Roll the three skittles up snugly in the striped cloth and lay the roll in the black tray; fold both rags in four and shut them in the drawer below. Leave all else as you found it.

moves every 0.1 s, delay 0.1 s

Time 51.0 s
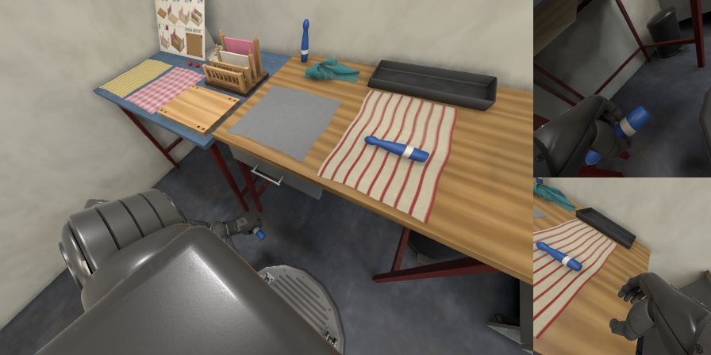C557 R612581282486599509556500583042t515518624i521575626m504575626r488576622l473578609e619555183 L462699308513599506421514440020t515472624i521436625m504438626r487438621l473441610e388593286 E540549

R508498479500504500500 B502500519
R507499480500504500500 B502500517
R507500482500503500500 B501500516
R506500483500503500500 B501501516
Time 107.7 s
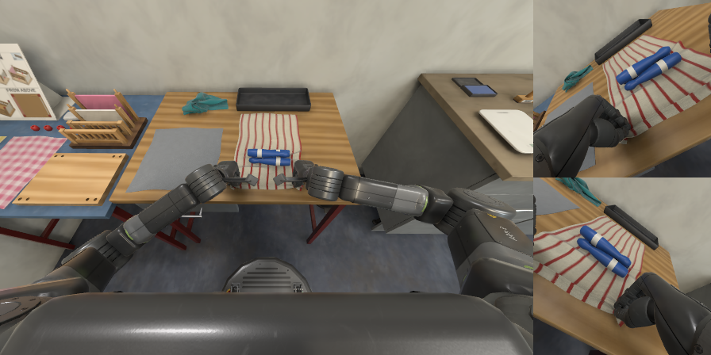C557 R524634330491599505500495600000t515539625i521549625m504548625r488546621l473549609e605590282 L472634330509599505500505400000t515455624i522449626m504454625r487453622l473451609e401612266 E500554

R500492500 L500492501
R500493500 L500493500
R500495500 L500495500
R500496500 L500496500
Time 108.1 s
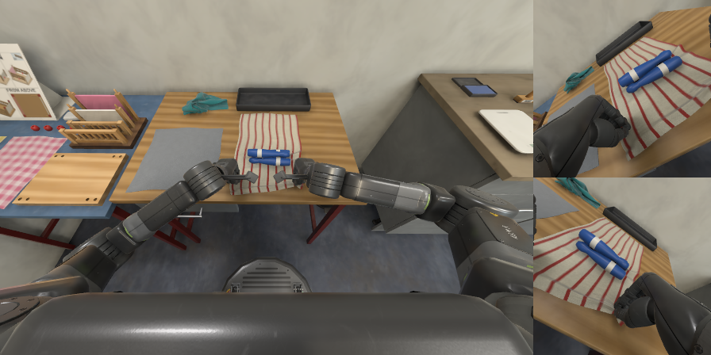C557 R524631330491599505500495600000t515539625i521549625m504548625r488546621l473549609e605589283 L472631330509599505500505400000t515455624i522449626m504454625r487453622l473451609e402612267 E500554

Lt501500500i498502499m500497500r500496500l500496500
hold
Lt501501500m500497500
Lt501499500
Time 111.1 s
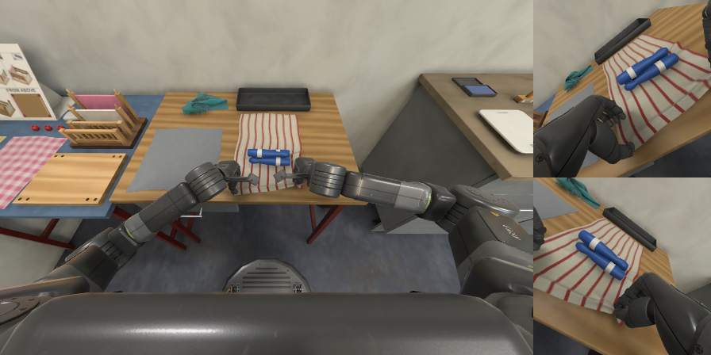C557 R524630330491599505500495600000t515539625i521549625m504548625r488546621l473549609e605588283 L472632328507600503500503400045t515483624i521423625m504423625r487424622l472421609e402612267 E500554

L499507499
L500505499
L500504500
hold
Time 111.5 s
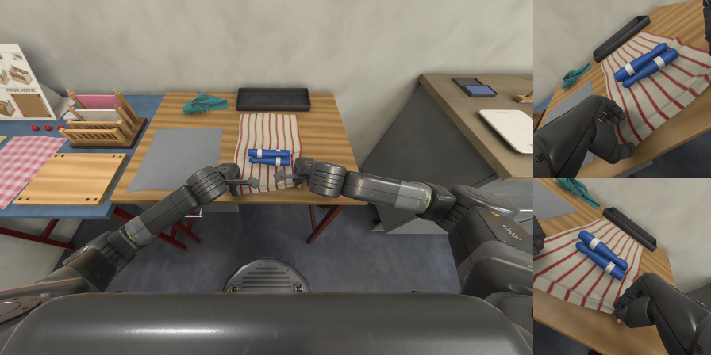C557 R524630330491599505500495600000t515539625i521549625m504548625r488546621l473549609e605588283 L472635328507600503499503400045t515483624i521423625m504423625r487424622l472421609e402613266 E500554

hold
hold
L500502501t500498501i500502501m500503500r500503500l500504500
L500502502t500495500i500504500m500505500r500506500l500506500
L500502503i500505500m500505500l500506500
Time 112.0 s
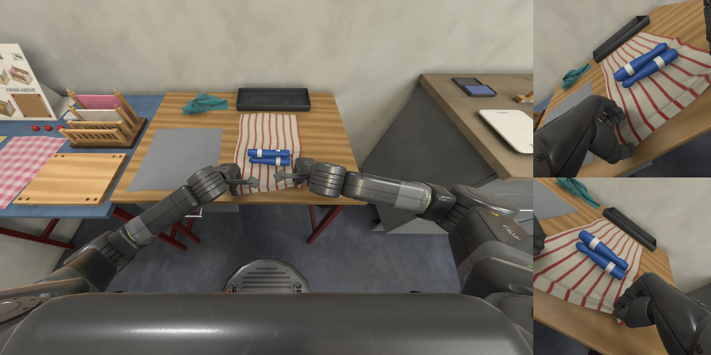C557 R524630330491599505500495600000t515539625i521549625m504548625r488546621l473549609e605588283 L472635328507600503499503400044t514484624i521424626m504425625r487425622l472424609e402613266 E500554

L500502503i500506500m500505500r500506500l500506500
L499502504t501495500i500505500m500505500r500506500l500505500
L499501504i500505500m500505500r500506500l500505500
L499501503t500496500i500505500m500505500r500506500l500505500
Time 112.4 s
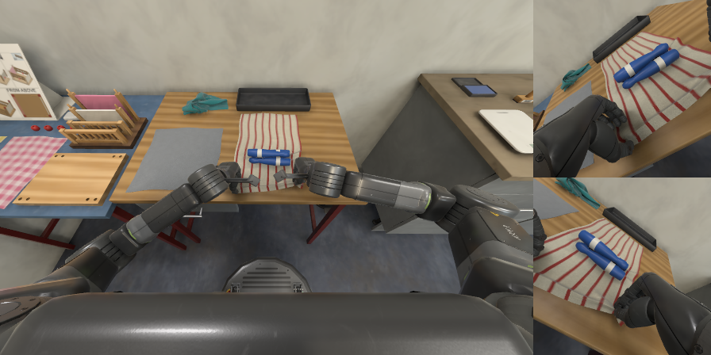C557 R524630330491599505500495600000t515539625i521549625m504548625r488546621l473549609e605588283 L472635329507600503499503400033t515479624i521431625m504431625r487433622l472431609e402613267 E500554

L500501503t500495500i500505500m500505500r500506500l500505500
L500501503i500505500m500505500r500506500l500505500
L500501504t500495500i500505500m500505500r500506500l500505500
L500501504t500495500i500505500m500505500r500506500l500505500
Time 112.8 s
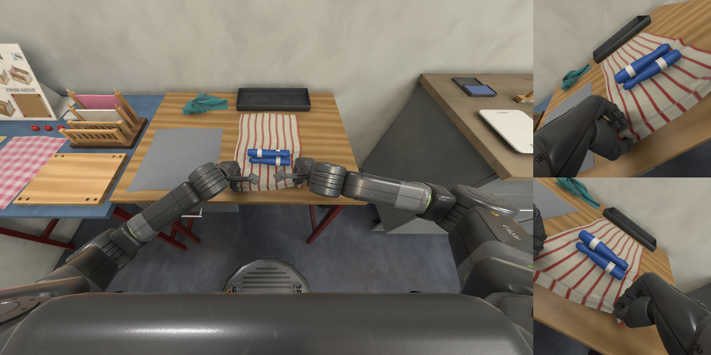C557 R524630330491599505500495600000t515539625i521549625m504548625r488546621l473549609e605588283 L472635331507600503499503400023t515476624i521437626m504438625r487441622l472437609e403613267 E500554

L500501503t500495500i500506500m500505500r500506499l500505500
L500501503t500495500i500506500m500505500r500506499l500505500
L500501503t500494500i500506500m500505500r500506500l500505500
Lt500494500i500506500m500505500r500505500l500505500
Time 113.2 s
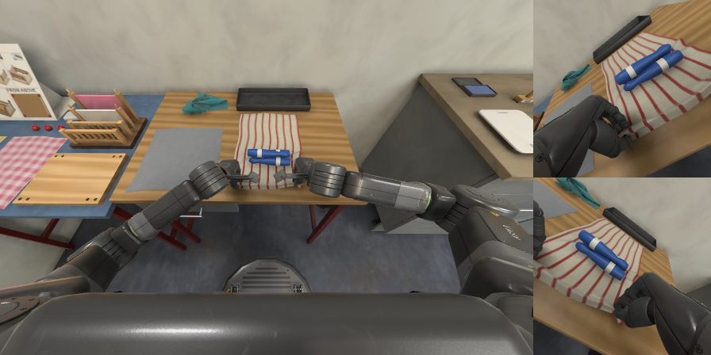C557 R524630330491599505500495600000t515539625i521549625m504548625r488546621l473549609e605588283 L472635332507600503500503400012t515470624i521444626m504444625r487448621l472444609e403613268 E500554

Lt500494500i500506499m500505500r500504500l500505500
Lt500494500i500507499m500505500l500505500
Lt500494500m500505500
Lt500493500m500505500
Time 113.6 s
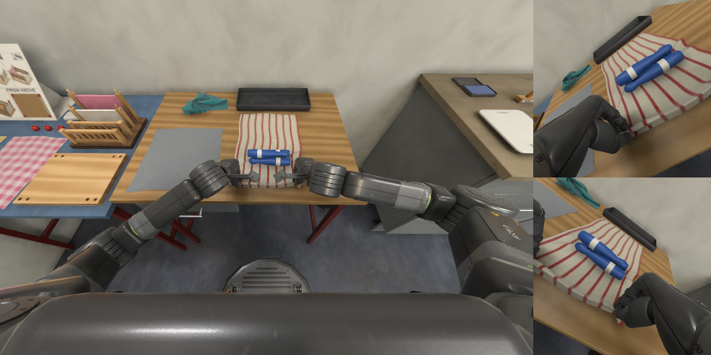C557 R524630330491599505500495600000t515539625i521549625m504548625r488546621l473549609e605588283 L472635332507600504500504400000t515465625i521450626m504449626r487453622l472450609e403613268 E500554

Lt500495499i500502499m500501499
Lt501489497i499506498m500503499
Lt501483495i499509497m501505498
Lt502480493i499510496m501505498
hold
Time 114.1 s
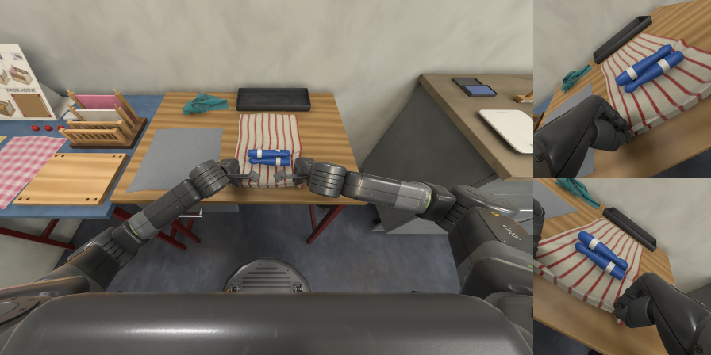C557 R524630330491599505500495600000t515539625i521549625m504548625r488546621l473549609e605588283 L472635332507600504499504400000t515464626i521450625m504452626r487453622l472451609e403613268 E500554

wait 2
R500496499 L500499500e498498502
R501493498 L499496501e498497504
R502488497499500500500 L499491502e499496506
R502486497 L499486503
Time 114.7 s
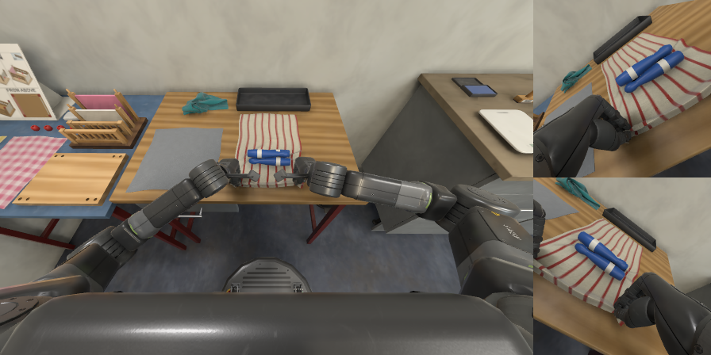C557 R524629330491599505500495600000t515539625i521549625m504548625r488546621l473549609e605588283 L472635332507600503500503400000t516463625i522450626m504452626r487453622l472451609e403612269 E500554

R501483499498500500500 L500483504
R500483503498500500500 L500483505
R500483508497500500500 L499483507
R500483512 L499483508499500500500
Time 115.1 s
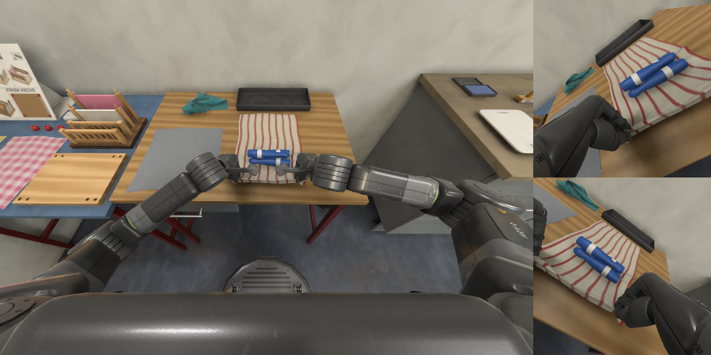C557 R525624329491600503500497600000t515539625i521549625m504548625r488546621l473549609e606585285 L472630334507600503499503400000t516463625i522450626m504452626r487453622l472451609e403610272 E500554

R500484514498500500500 L500484509498500500500
R500485514497500500500 L500484510497500500500
R500487514497500500500 L500485512497499500500
R499487515497500500500 L500487512497500500500
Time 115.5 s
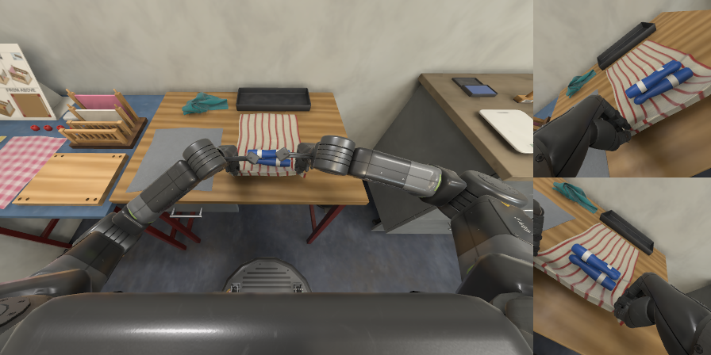C557 R525618334491600499500501600000t515539625i521549625m504548625r488546621l473549609e605582288 L472624337507600501500501400000t516463625i522450626m504452626r487453622l472451609e405608276 E500554

R499489515497500500500 L500488513497500500500
R500490517497500500500 L499489514496500500500
R500492517496500500500 L499490516496500500500
R500492518496500500500 L500492516496500500500
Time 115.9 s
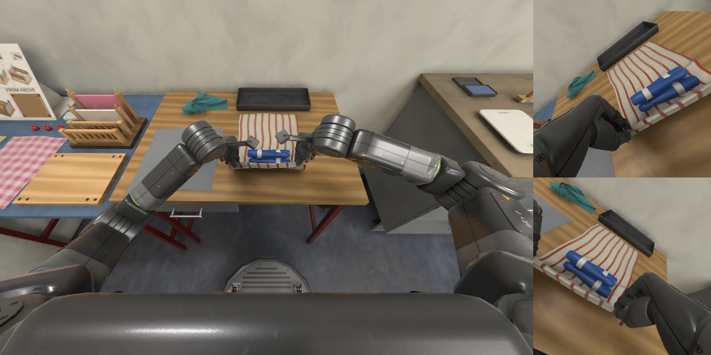C557 R525614340491599495500505600000t515539625i521549625m504548625r488546621l473549609e603579291 L472619342507600497500497400000t516463625i522450626m504452626r487453622l472451609e408606282 E500554

R500494518496500500500 L500493516496500500500
R500495518497500500500 L500494517496500500500
R499498518496500500500 L500496517496500500500
R500500518496500500500 L499499518495500500500
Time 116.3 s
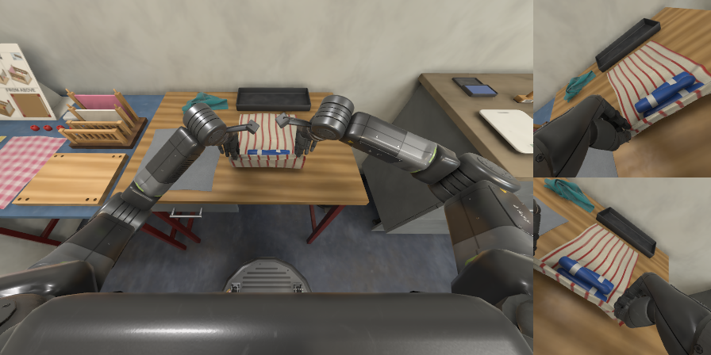C557 R525612347491599489500511599000t515539625i521549625m504548625r488546621l473549609e600577294 L472617349507599491500491400000t516463625i522450626m504452626r487453622l472451609e411602287 E500554

R500501519495500500500 L500500517495500500500
R500502518495500500500 L500501517494500500500
R500503518495500500500 L500502515494500500500
R499505517495500500500 L499504514494500500500
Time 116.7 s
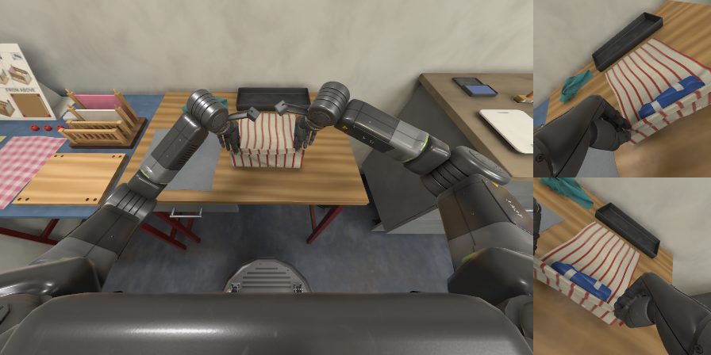C557 R525613354491598483500517599000t515539625i521549625m504548625r488546621l473549609e596575298 L472617355507598483500483401000t516463625i522450626m504452626r487453622l472451609e415599292 E500554

R500508517494500500500 L499504512495500500500
R500510516494500500500t502517494 L499505510494500500500
R500511515494500500500 L500505508494499500500
R499512513494500500500 L500505506494499500500
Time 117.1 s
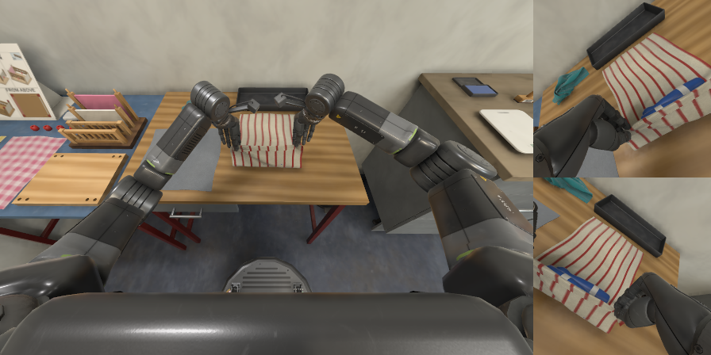C557 R525616361491596475500525597000t515539625i521549625m504548626r488546621l473549609e591575300 L472619360507597475499475403000t516463625i522450626m504452626r487453622l472451609e419597295 E500554

R500512509495500500500 L500505504495500500500
R500511505496500500500 L500504503496500500500
R500509502497500500500 L500504502497500500500
R500506500 L500502501498500500500
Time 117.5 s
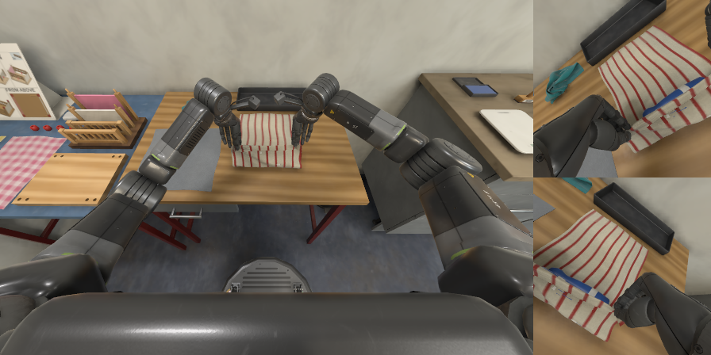C557 R525621365491594468500532595000t515539625i521549625m504548626r488546621l473549609e587575302 L472621362507595468500468405000t515463625i522450626m504452626r487453622l472451609e421595297 E500554

R500503500
R500500499500500499500
R500499499
hold
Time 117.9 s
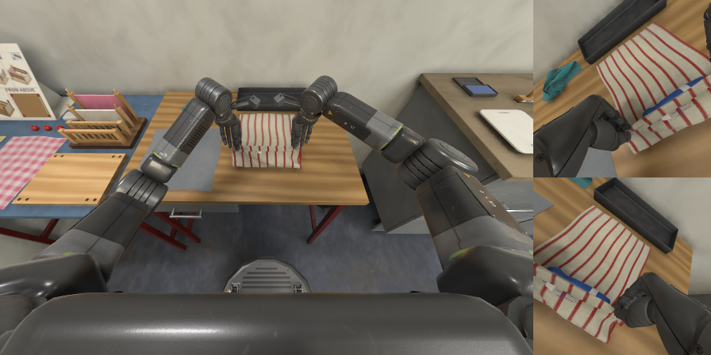C557 R525623365491594466500534594000t515539625i521549625m504548626r488546621l473549609e586576303 L472622363507594466500466406000t515463625i522450626m504452626r487453622l472451609e422595298 E500554

hold
hold
hold
L500499498
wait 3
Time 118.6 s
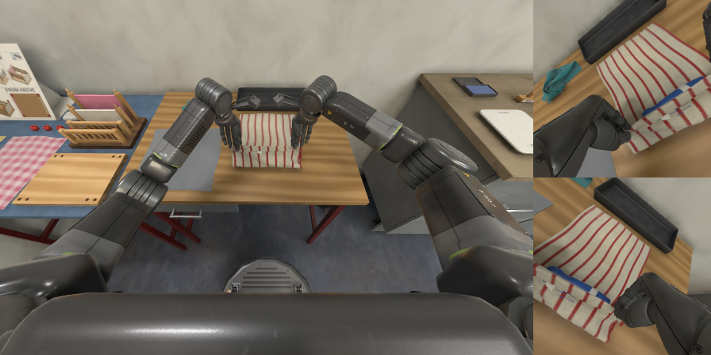C557 R525622365492594466500534594000t515539625i521549625m504548626r488546621l473549609e586576303 L472622362507594466500466406000t515463625i522450626m504452626r487453622l472451609e422595297 E500554

R500499499499500500500 L499498499499500500500
R500499500 L500499500498500500500
R500499501498500500500 L500499501498500500500
R500500502497500500500 L500500502497500500500
R500500502497500500500 L500500503497500500500
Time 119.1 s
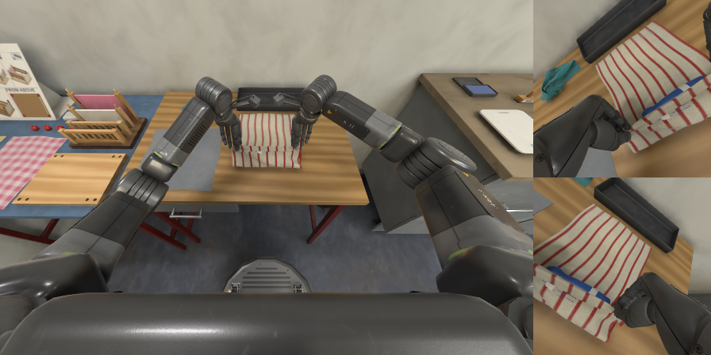C557 R525623365492593465500535594000t515539625i521549625m504548626r488546621l473549609e585575303 L472622363507593464500464407000t515463625i522450626m504452626r487453622l472451609e423594298 E500554

R499501502497500500500 L500501504497500500500
R500501502497500500500 L500503504497500500500
R500502503 L500504504
R500504503 L500504504
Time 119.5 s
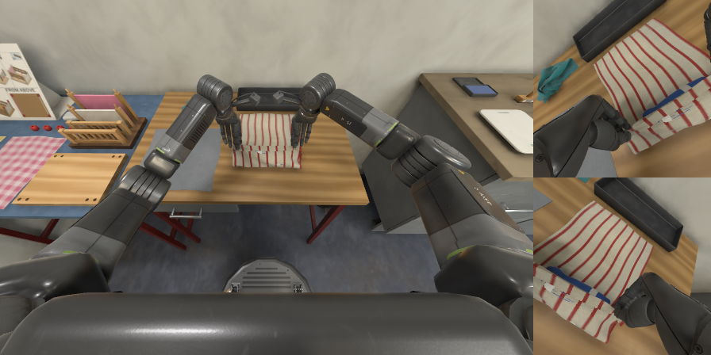C557 R525623366492592461500539592000t515539625i521549625m504548626r488546621l473549609e583575304 L472623364507592461500460408000t515463625i522450626m504452626r487453622l472451609e424593300 E500554

R500505502 L500504504500500500500
R500505501 L500504503
R500503501500500500500 L500503501
hold
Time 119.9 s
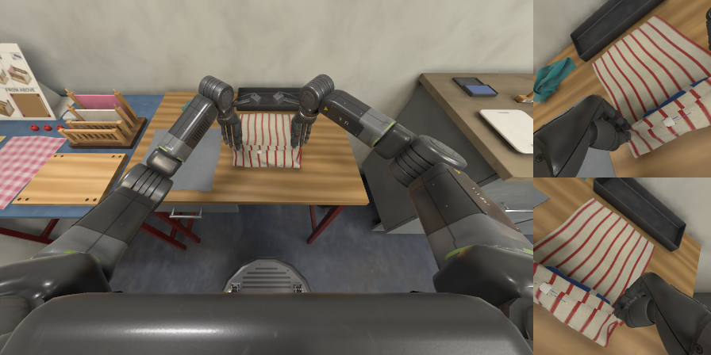C557 R525625367492591460500540592000t515539625i521549625m504548626r488546621l473549609e581575305 L472625366507591460500459409000t516463625i522450626m504452626r487453622l472451609e426592300 E500554

L499500499
hold
hold
hold
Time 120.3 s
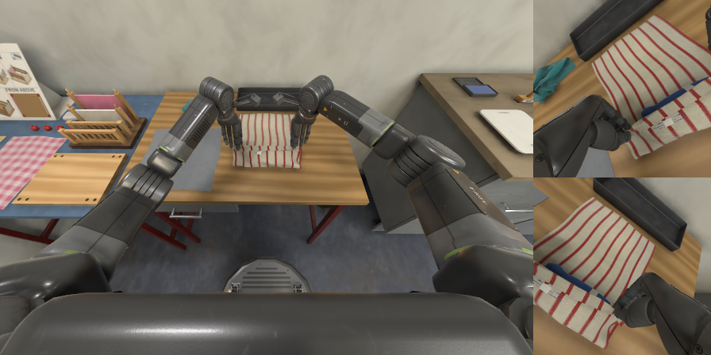C557 R525626368492591460500540591000t515539625i521549625m504548626r488546621l473549609e581576305 L472625366507591460500460409000t516463625i522450626m504452626r487453622l472451609e426593300 E500554

hold
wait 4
Ri499492497r500501500l500501500 Lt501482494
Rt501509497i500500499m500502499r499506501l499505500 Lt500490496i499504498m500498499r500494501l499495501
Rt501496499i500510501m499513501r499513501l498512501 Lt500502498i499490501m499486501r499487501l499485501
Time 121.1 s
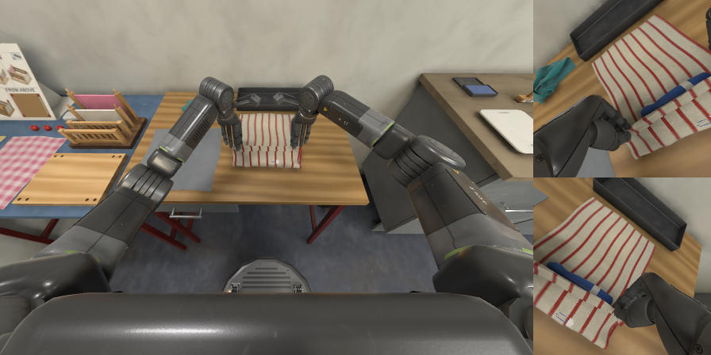C557 R525626368492591460500540592000t515539625i521549625m504548626r488547621l473549609e581576305 L472625366507591460500460409000t515463625i522450626m504452626r487453622l472451609e426593300 E500554

Rt500487500i500517501m500517500r500516501l499519500 Lt500510499i500484501m500483500r500479502l500482501
Rt500485500i500516500m500514500r501511500l500513500 Lt500513500i499484500m500487500r500485500l501488500
Rt500490500i500512499m500508499r501508499l501506499 Lt500509501m500492500r501493499l501494499
Ri500504499r500506499l501504499 Li499497499m500496500r501498498l501496499
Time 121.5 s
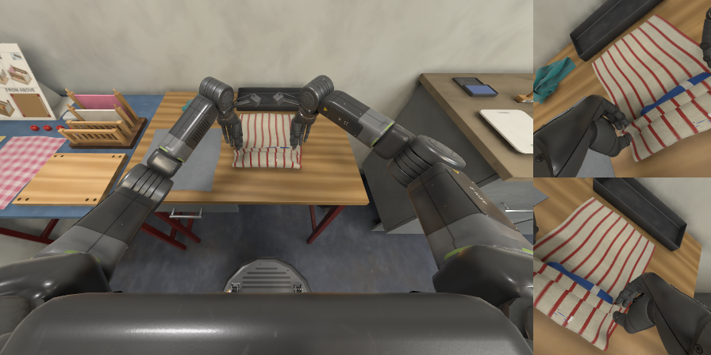C557 R525626368492591460500540591019t515530624i521564626m504564626r488562622l471566610e581576305 L472625366507591460500460409019t515470624i522436626m504437625r487434623l472434610e426593300 E500554

hold
Lr500499500
hold
R500499500 L500499500
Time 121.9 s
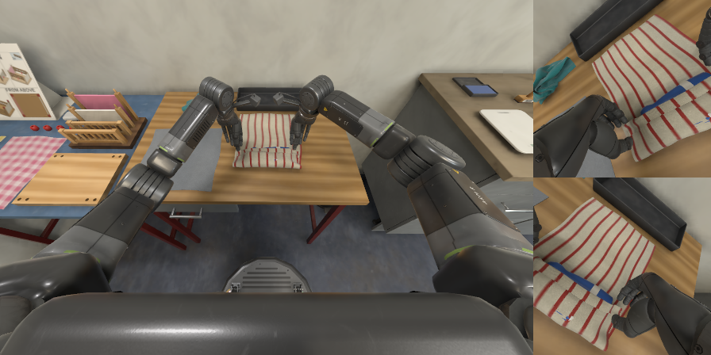C557 R525626368492591460500540591026t515526624i521568625m504567625r488568621l472570609e581576305 L472625366507591460500460409026t515474625i521433625m504433625r488432622l473430609e426593300 E500554

R501499504 L500500504
R501498509 L500500509
R501498511 L500499512
R501498512 L499498512
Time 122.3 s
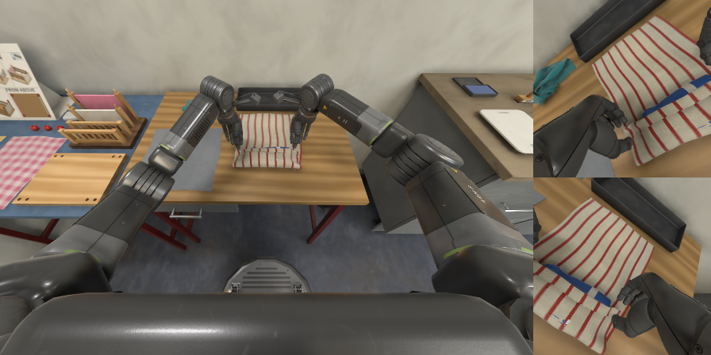C557 R525626370492591460500540591026t515526624i521568625m504567625r488568621l472570609e580575305 L472626368507591460500459409026t515474625i521433625m504433625r487432622l473430609e427592301 E500554

R500497512 L500496512
R500495512 L499495512
R499493509 L498494510
R500493506501500500500 L498494507501500500500
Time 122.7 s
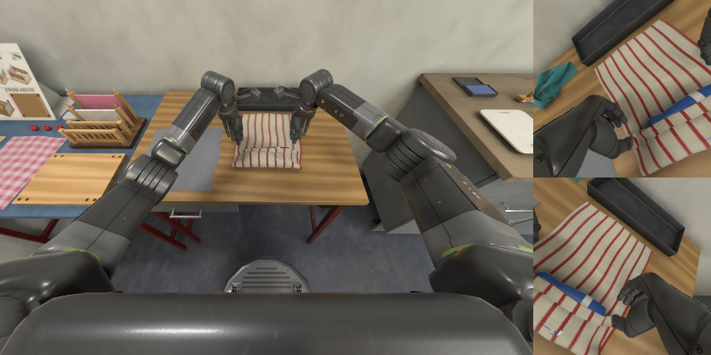C557 R525625375491591460500541591026t515526624i521568625m504567625r488568621l472570609e576573307 L472625373507591459500459409026t515474625i521433625m504433625r487432622l473430609e429588303 E500554

R500493503503500500500 L498493504503500500500
R500492500504500500500 L498492502504500500500
R500492499505500500500 L497492500505500500500
R500492498505500500500 L497492499505500500500
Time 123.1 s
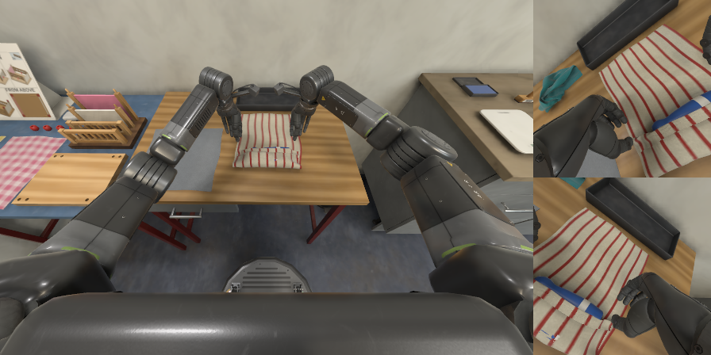C557 R525622376492592463500537593026t515526624i521568625m504567625r488568621l472570609e576572307 L471623375507592463500463407026t515474625i521433625m504433625r487432622l473430609e429587304 E500554

R500492499504500500500e505503497 L496492499505500500500
R500491499504500500500 L496491500504500500500
R500490499504500500500 L497491499504500500500
R500490498505500500500 L497489499504500500500e492498499
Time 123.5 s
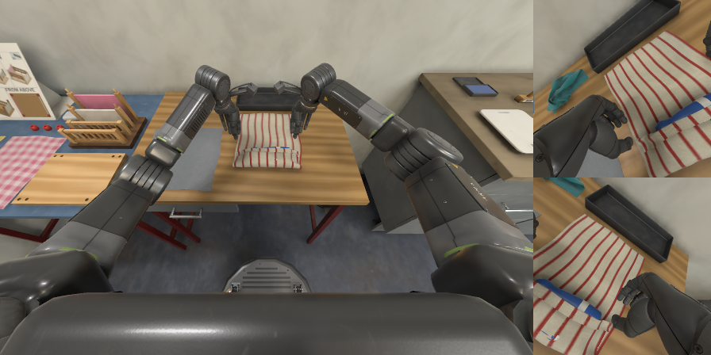C557 R525619377491594468500532595026t515526624i521568625m504567625r488568621l472570609e578572307 L470620376507595468500468405026t515474625i521433625m504433625r487432622l473430609e427588303 E500554

R500489498505500500500 L497489499505500500500
R500490498504500500500 L497489499504500500500
R500492499 L498493499
L499497499501500500500
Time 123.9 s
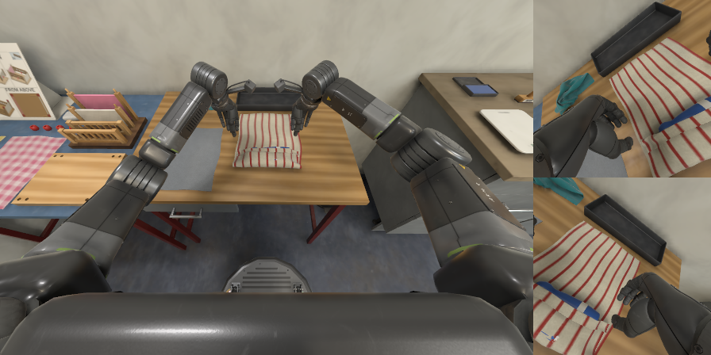C557 R525616377492596474500526597026t515526624i521568625m504567625r488568621l472570609e581572306 L469616376507596474500474403026t515474625i521433625m504433625r487432622l473430609e424588303 E500554

hold
L500499499
hold
Rt500499501i500502501m500501501
Rt500490503i501512503m500507502r500494497l501498500
Rt500476502i502522502m501520502r501481485l504485494
